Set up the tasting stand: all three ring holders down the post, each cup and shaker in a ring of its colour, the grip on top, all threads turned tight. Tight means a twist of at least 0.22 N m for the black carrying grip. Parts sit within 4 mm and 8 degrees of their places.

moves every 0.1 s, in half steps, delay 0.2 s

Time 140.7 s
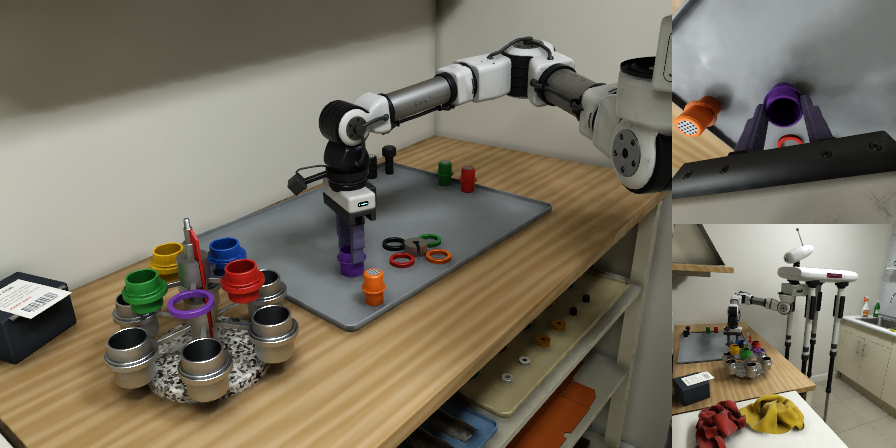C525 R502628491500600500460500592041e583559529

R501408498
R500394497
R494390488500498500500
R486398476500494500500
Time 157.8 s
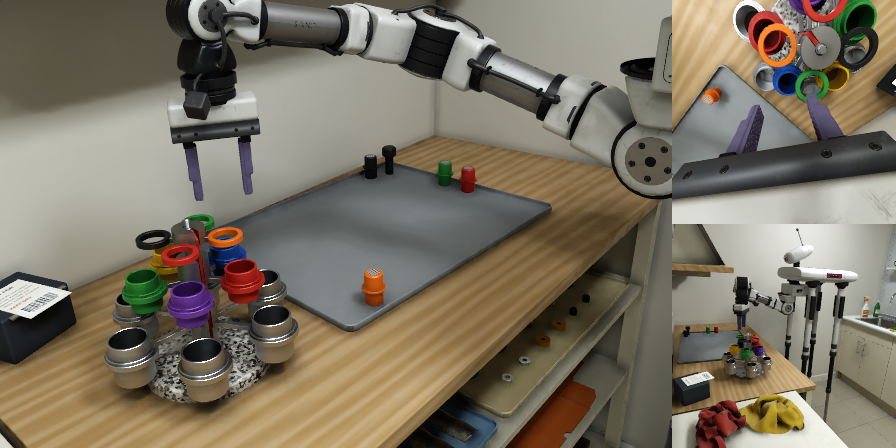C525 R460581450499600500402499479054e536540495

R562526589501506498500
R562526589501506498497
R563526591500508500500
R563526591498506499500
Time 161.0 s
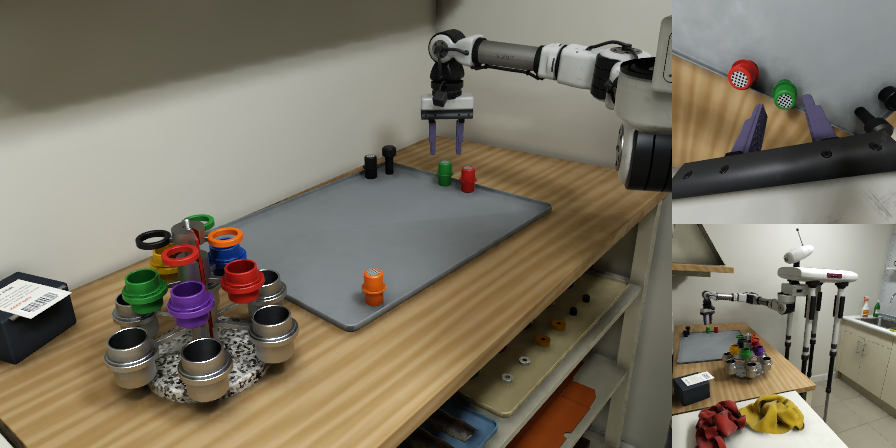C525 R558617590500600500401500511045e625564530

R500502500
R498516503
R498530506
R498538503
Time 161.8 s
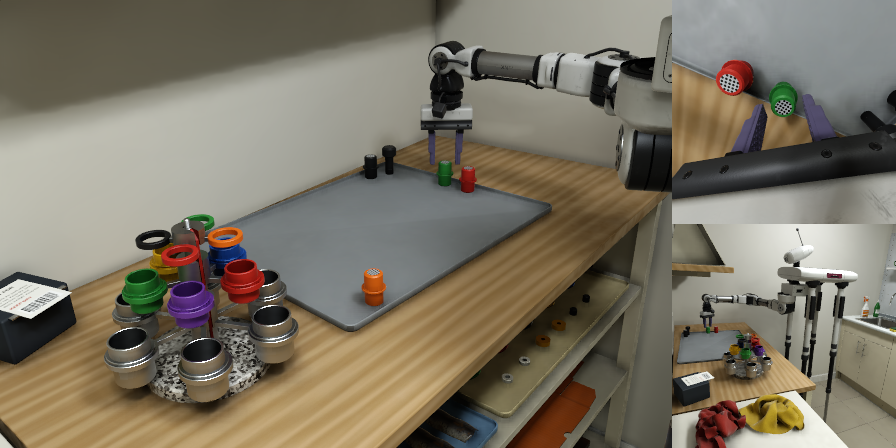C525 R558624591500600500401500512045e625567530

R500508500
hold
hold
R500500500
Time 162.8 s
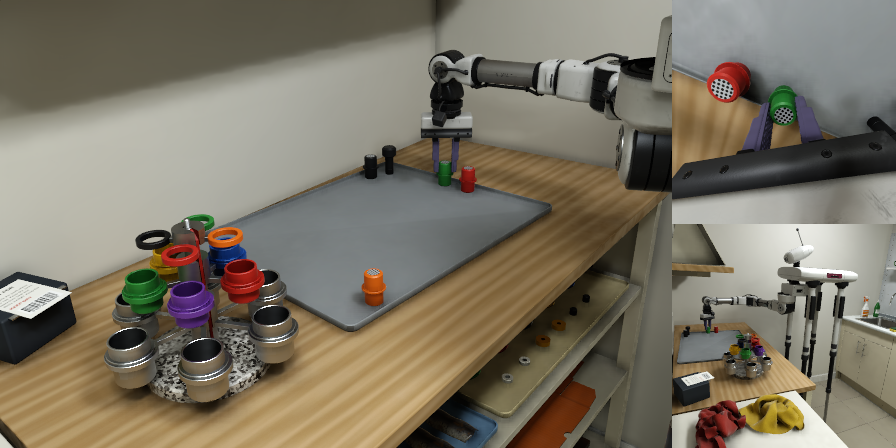C525 R558628591500600500401500511028e625569530

R456444440e501480498
R442456421e493484502
R436464414
R432470411
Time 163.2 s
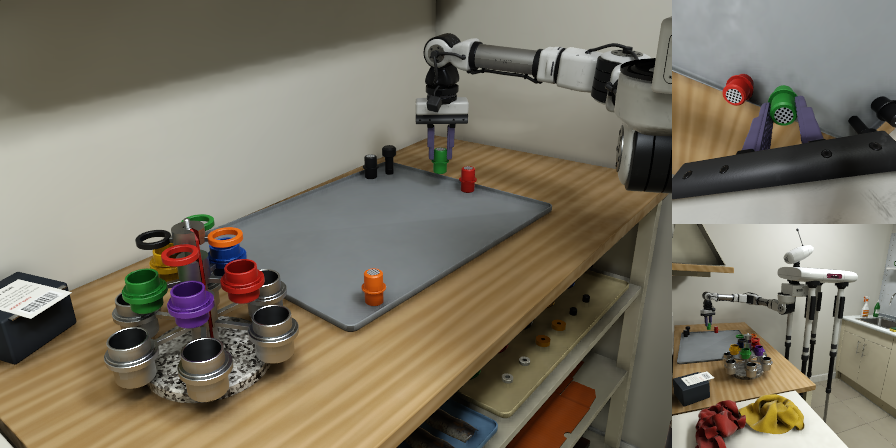C525 R553617584500600500401499512028e625565530

R432470411
R432470411498500499500
R432470411
R434470410
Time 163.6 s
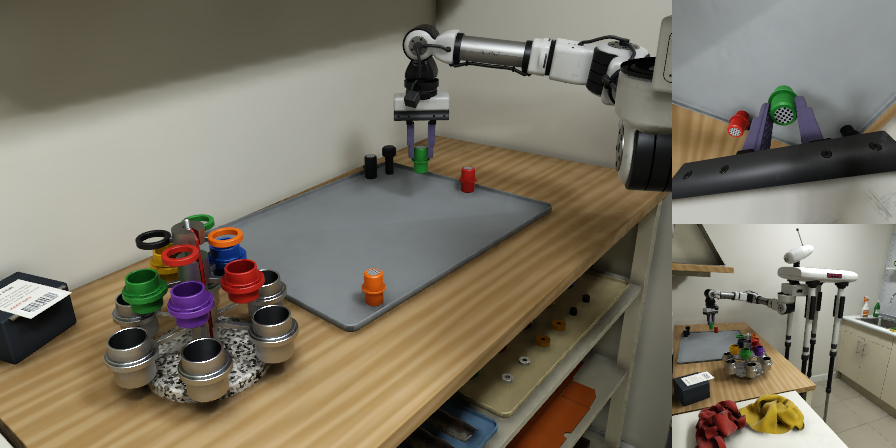C525 R541611568500600500401500512028e622561530

R434470410
R432470411
R432470411500498500500
R432472411
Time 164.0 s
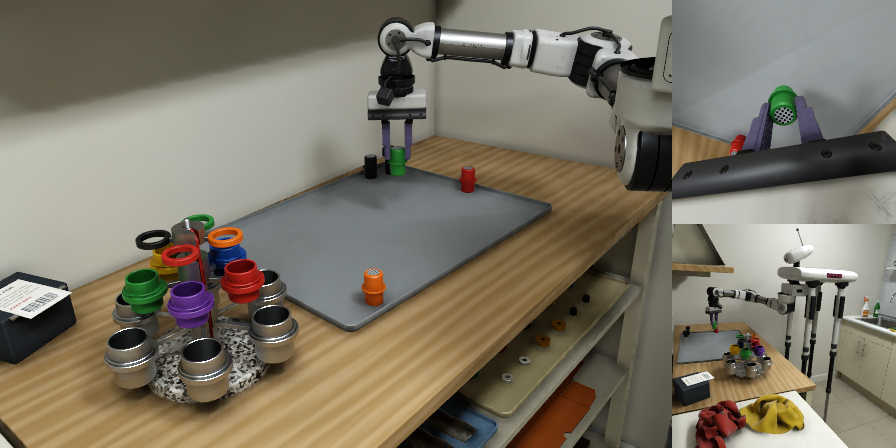C525 R525604547500600500401500512028e614557531

R432470411
R434470410
R434470410e423484491
R432470411
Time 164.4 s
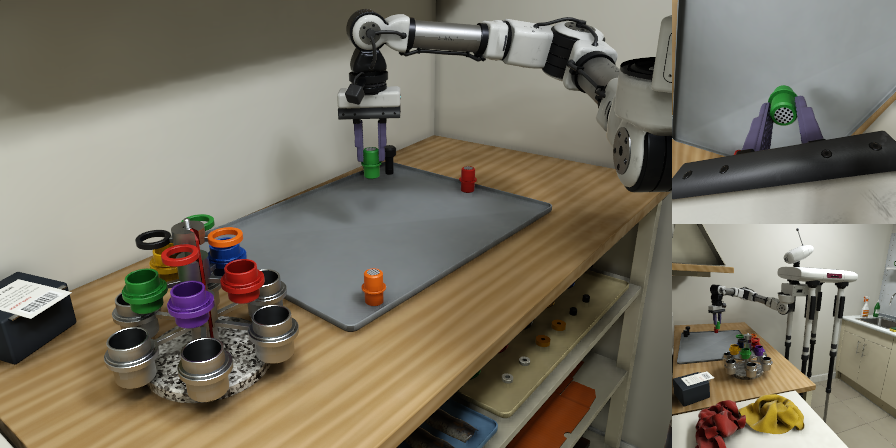C525 R511598528500600500401500511028e601552531

R432472411
R432470411
R434470410
R434470410
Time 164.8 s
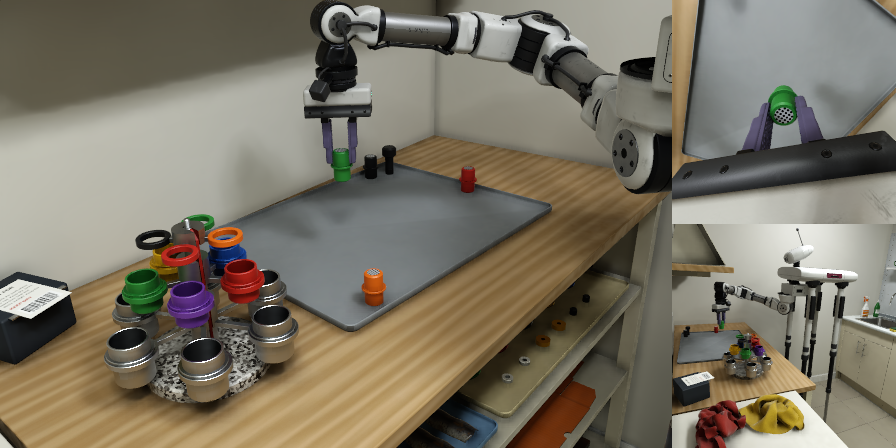C525 R497592509500600500401500511028e584548528

R432470411
R432470411
R434470410
R434472410
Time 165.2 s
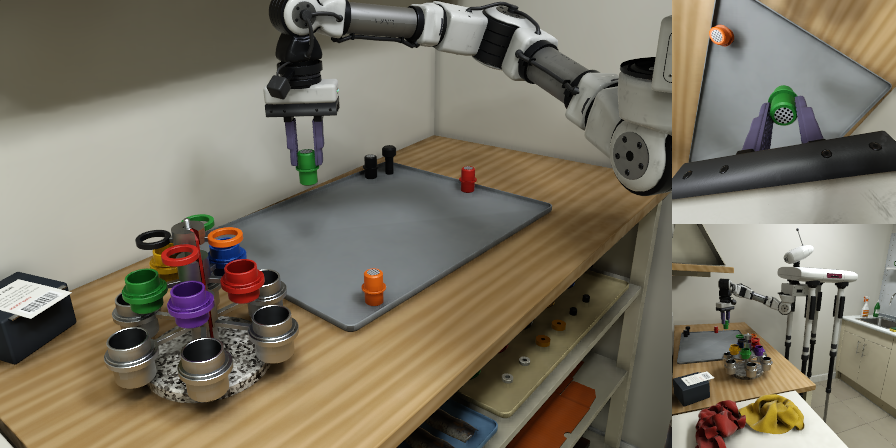C525 R483585490500600500401500511028e567543520

R434472410
R435472411
R436472414
R441474420
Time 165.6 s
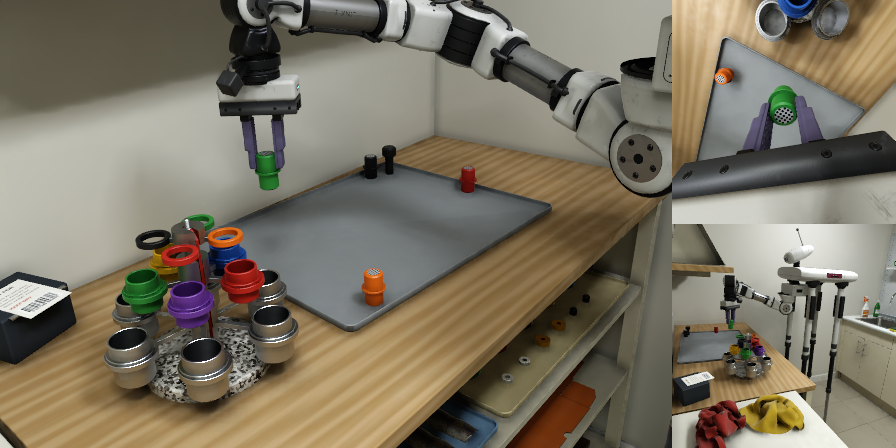C525 R471580474500600500401500511028e550539508

R448478431
R458484444
R466490453
R473498463
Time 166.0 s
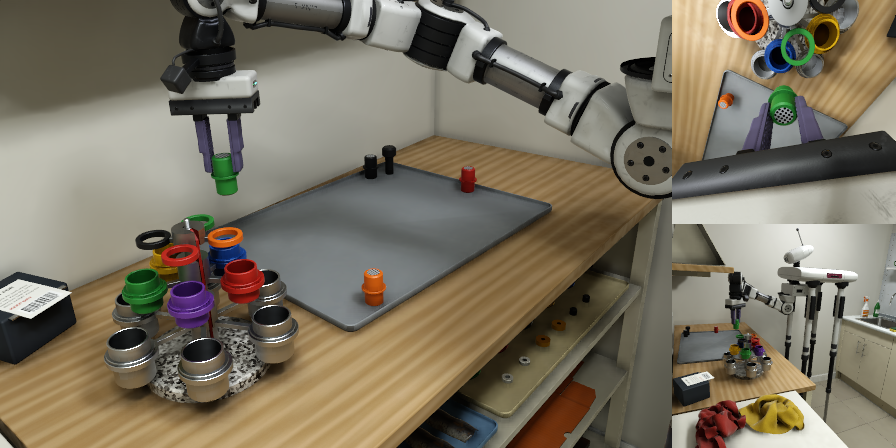C525 R457574455500600500401500511028e536537493

R478506470
R483512479
R488514486
R493516492
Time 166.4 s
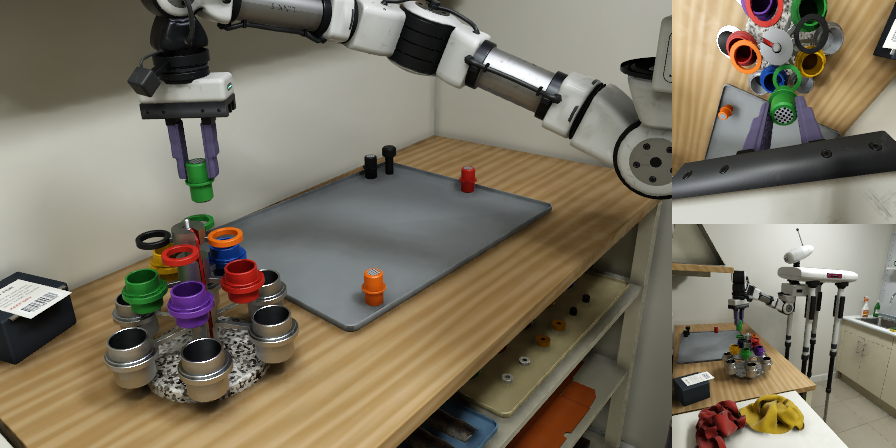C525 R451573446500600500401500511028e530537484

R498514496
R498510499
hold
R500500500
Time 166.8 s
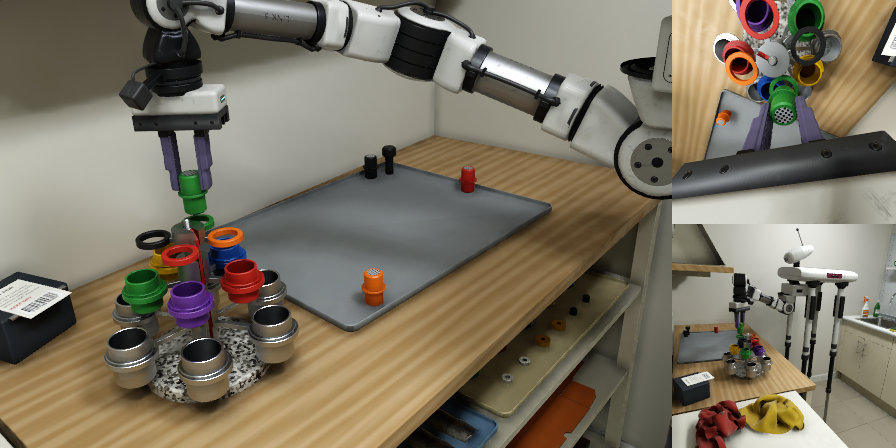C525 R449576444499600500401499511028e529538482

hold
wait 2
R500506500
R499512502
R499518502
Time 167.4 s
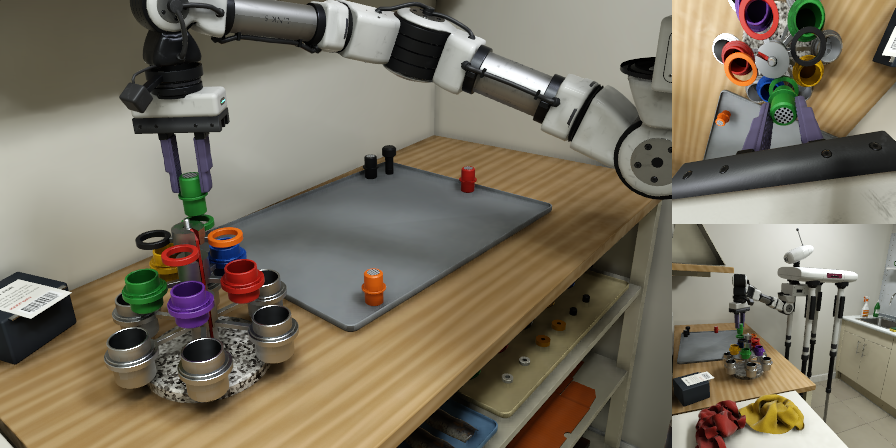C525 R449576444499600500401499511028e529538483

R500518500
R500518500
R500518500
R502512501
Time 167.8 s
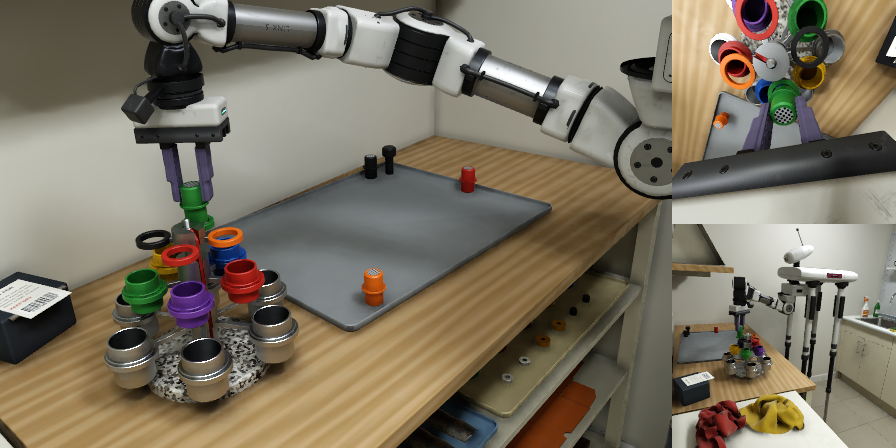C525 R449580444500600500401500511028e529540483

hold
hold
hold
R498512499
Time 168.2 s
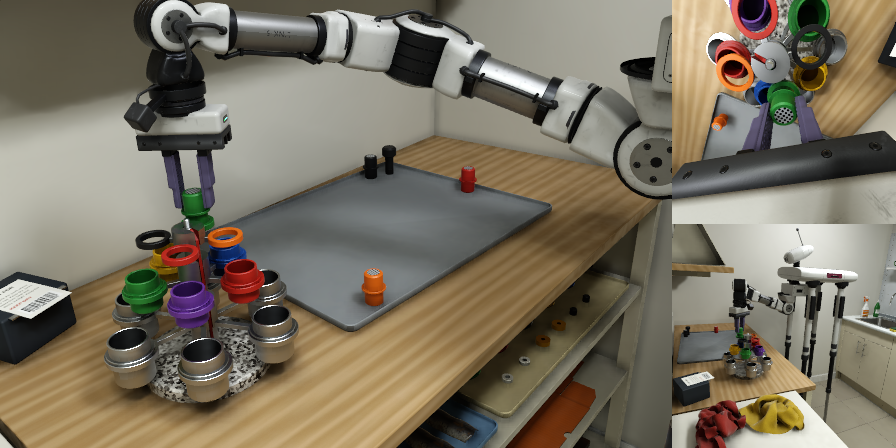C525 R449582444499600500401499511028e529541484

R500522500500500500514
R499522502
R499510502
hold
R501500498
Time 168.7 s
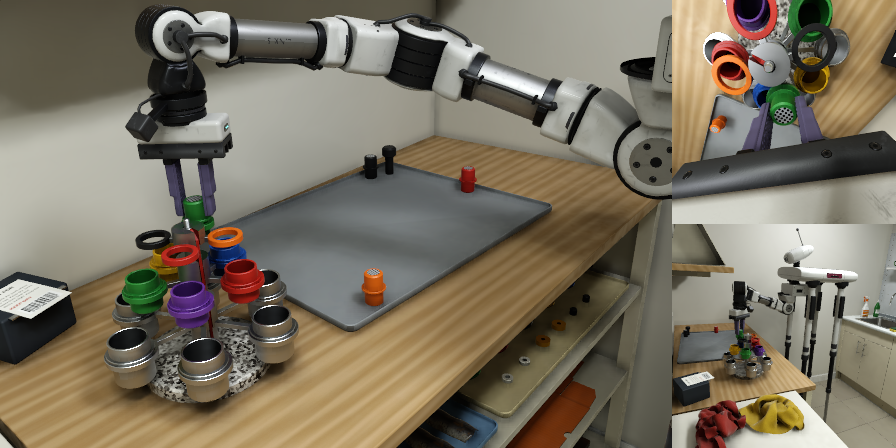C525 R449585445500600500401500511028e529542485

hold
hold
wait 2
R500476500
R503452502
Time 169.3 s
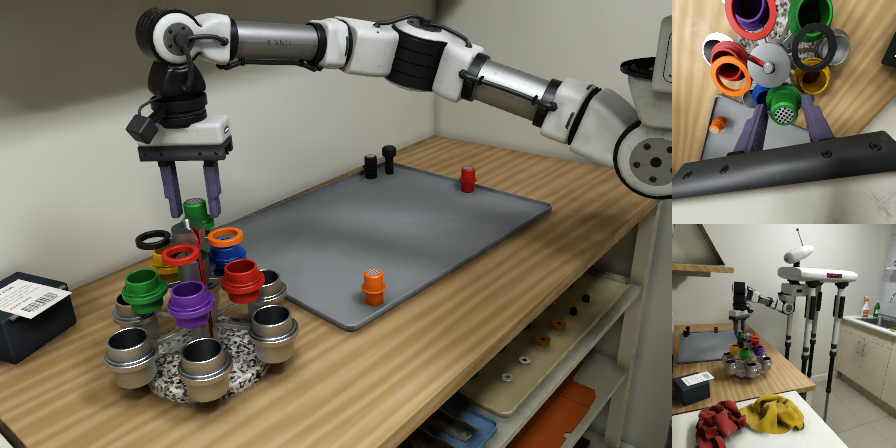C525 R449586444499600500401499511042e529543485

R516448515
R531464535
R548490558
R564510574
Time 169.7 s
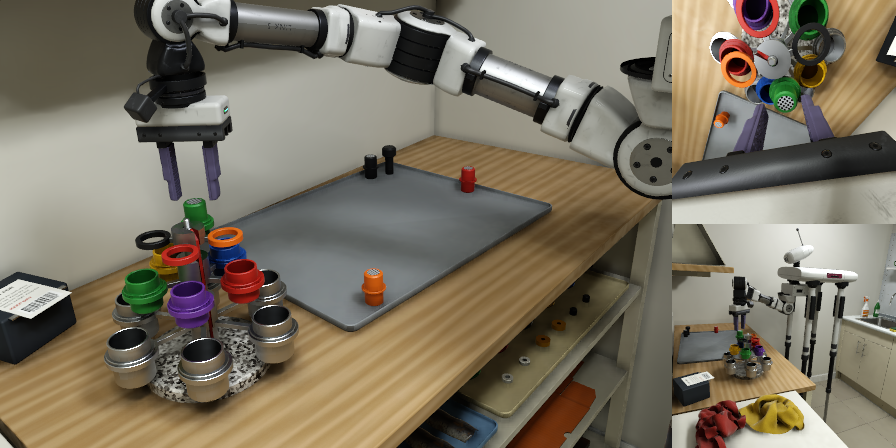C525 R450578445499600500401499511042e530539485

R572524583
R574528584
R574530581
R574530581
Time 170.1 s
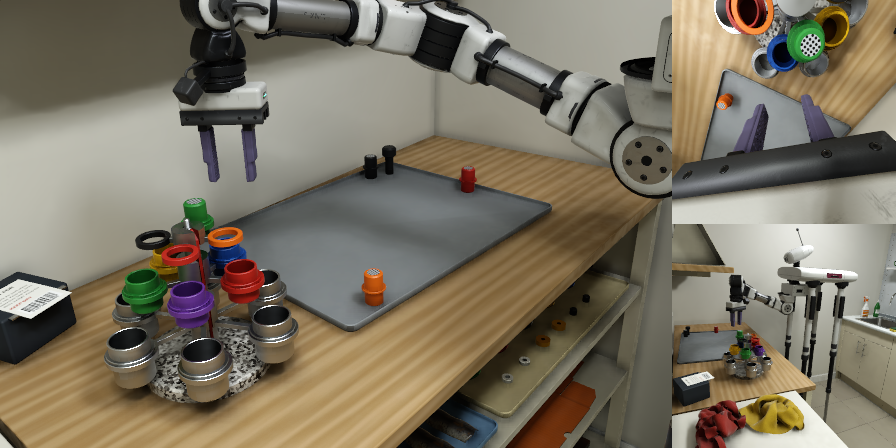C525 R463579460499600500401499511042e542539500

R572530583
R572530583
R574530581
R574530581
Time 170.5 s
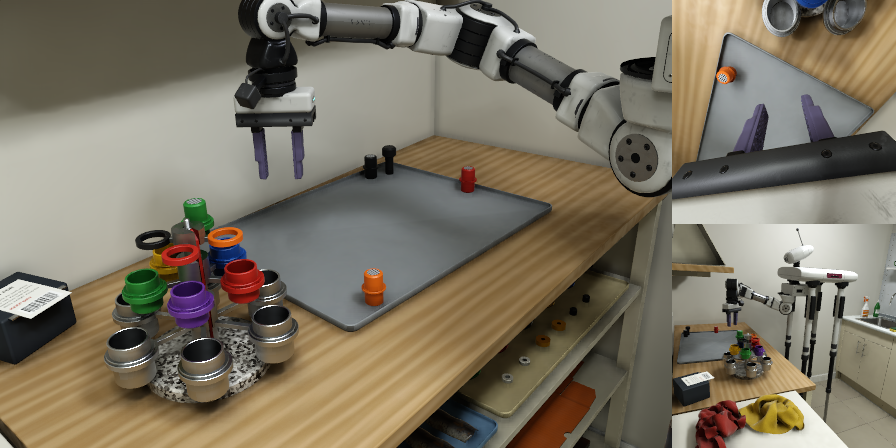C525 R478585477499600500401499511042e559542516

R572530583
R572530583501500498503
R574530581
R574530581
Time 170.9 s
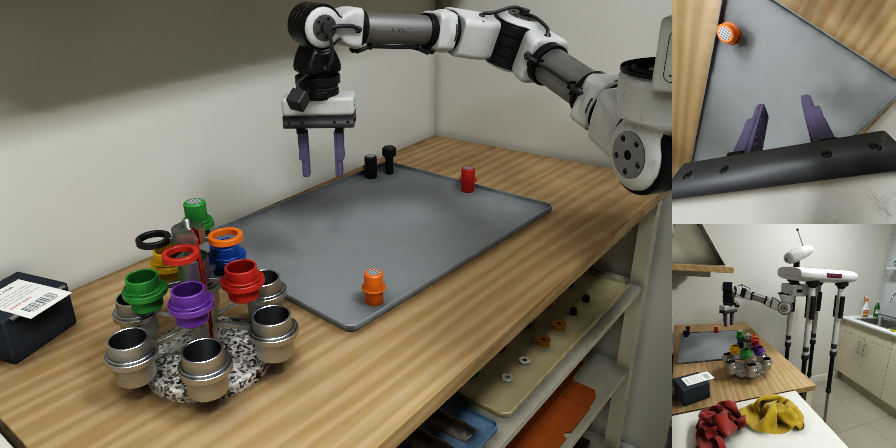C525 R491591492499600500401500511042e577546525

R574530581
R574530581
R574530581
R574530581
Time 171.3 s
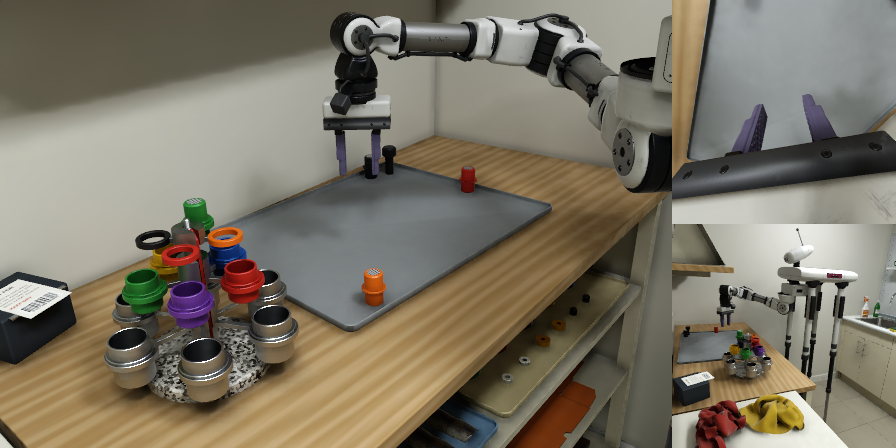C525 R509598511500600500401500511045e596551530

R574530581
R572530580
R571530581500502500500
R572530583
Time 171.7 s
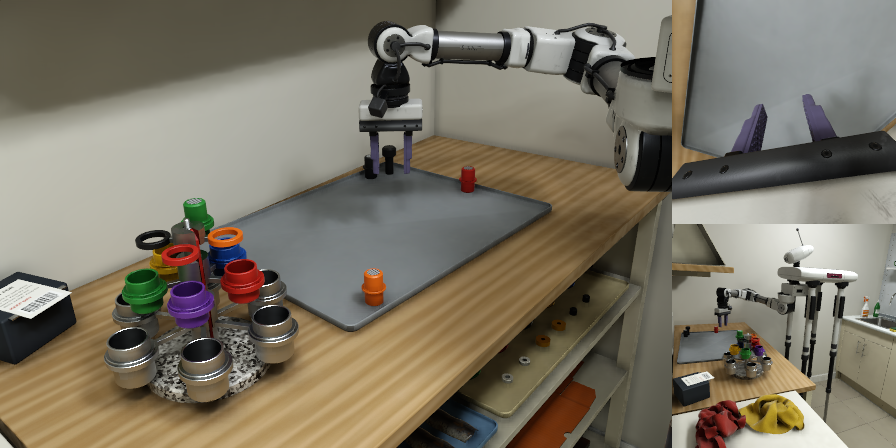C525 R524604528500600500401500511045e614556531

R574528584
R574524581
R574522581
R575520582e544522486
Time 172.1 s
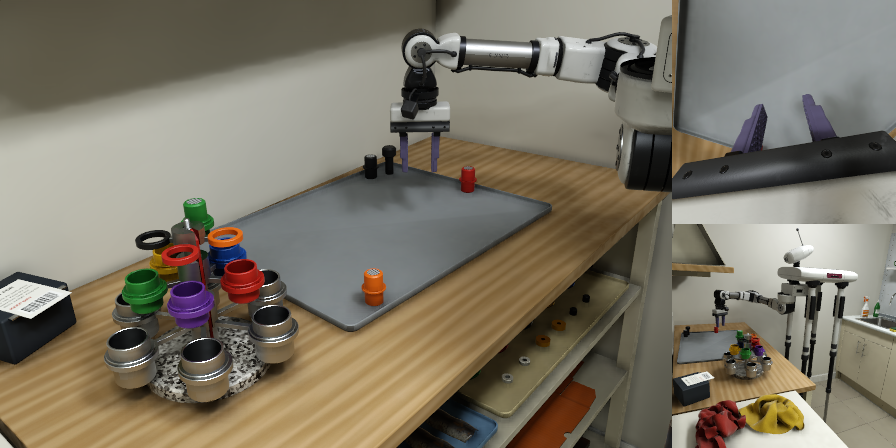C525 R539611545500600500401500512045e628560529

R575518582e540516485
R574516581e530508488
R569512574e523504490
R560506565500500500500e515502494
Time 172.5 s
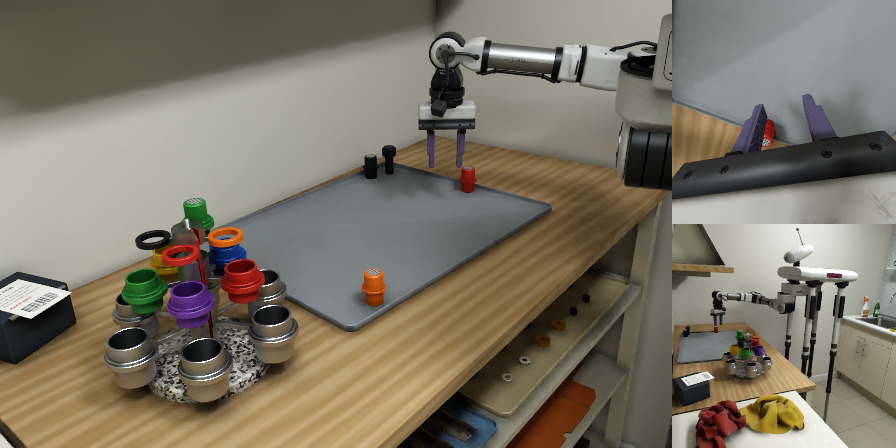C525 R555615563500600500401500511045e637564526

R546506549e507504498
R530506534
R515502517
R505500507
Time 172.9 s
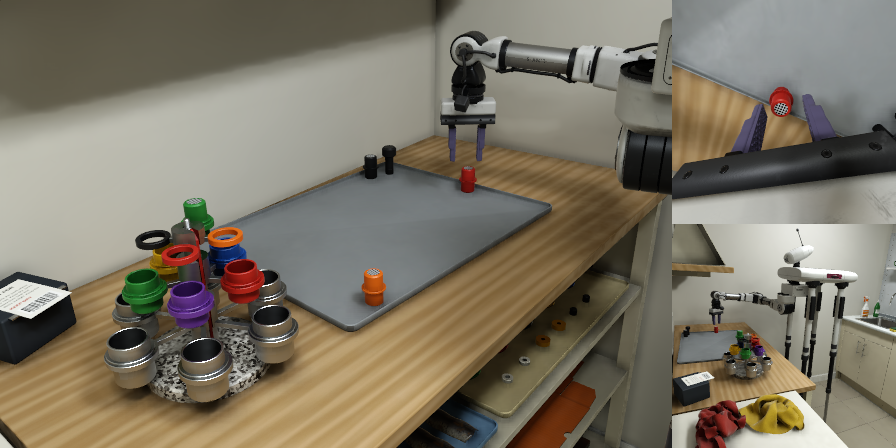C525 R567617576500600499401500511045e641565524

hold
hold
R499516502
R498532503
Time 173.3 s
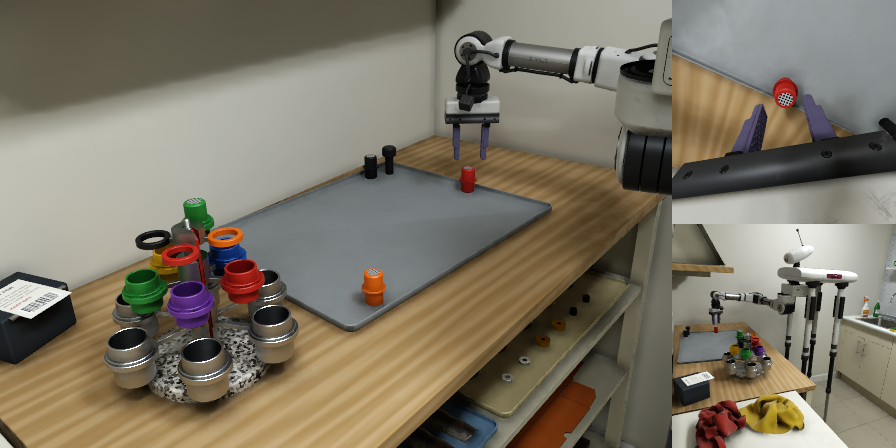C525 R569617579500600500401500511045e641565524

R498540503
R499538502
R500532500
R500524500500500500472
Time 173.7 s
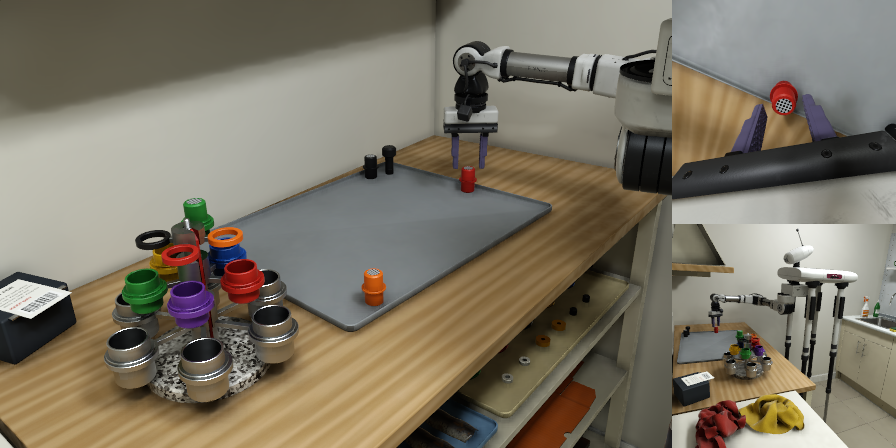C525 R569623579500600500401500511045e641568524

R500516500
R500508500
hold
R500500500
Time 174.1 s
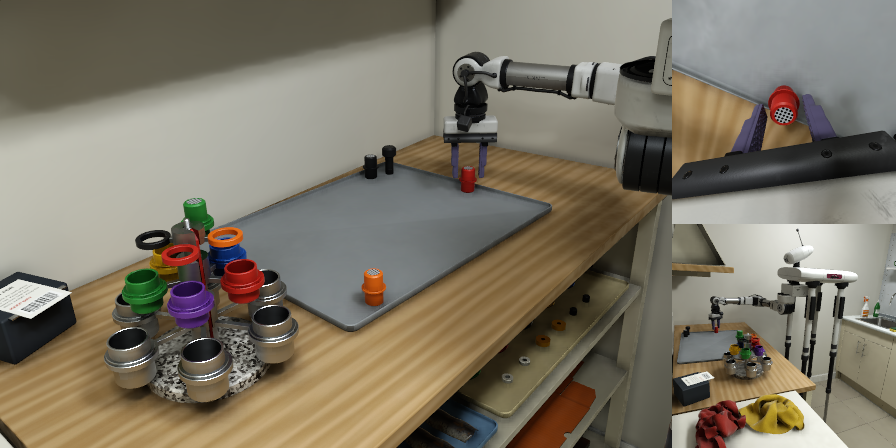C525 R569628579500600500401500511045e641570524

hold
hold
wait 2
R497476498
R491452488
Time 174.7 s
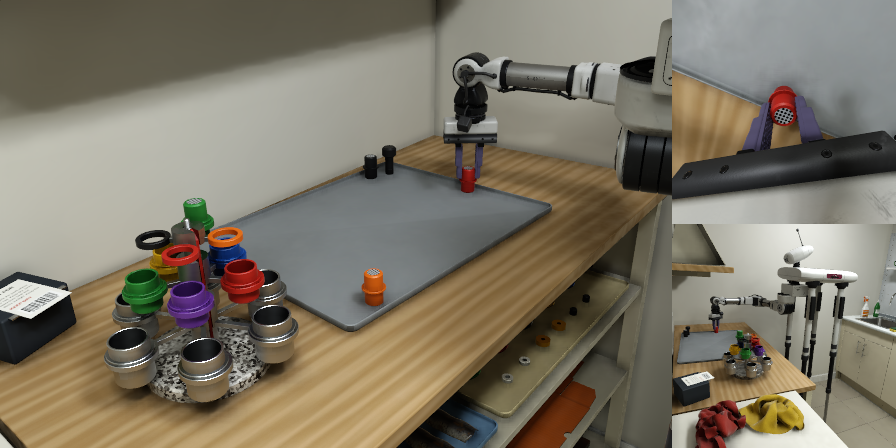C525 R569628579500600500401500511028e641570524

R473440466
R456444443
R443454424
R436464416
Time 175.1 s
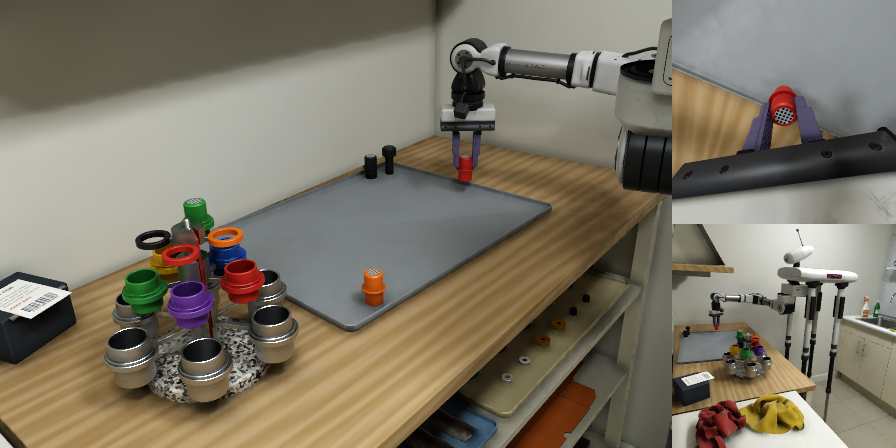C525 R565619574500600500401500511028e641566524

R433470414e474486510
R433470414500500500500e470492512
R433470414e464488513
R434470412
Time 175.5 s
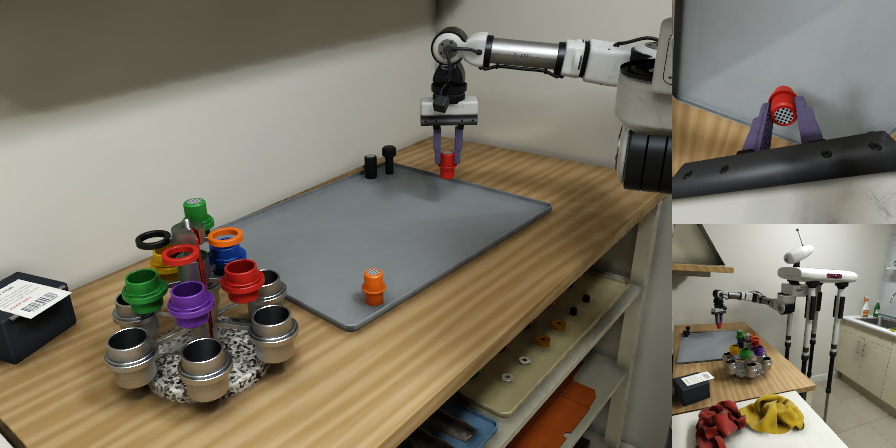C525 R552611557500600500401500511028e637562525

R434470412
R433470414
R431470413
R431470413
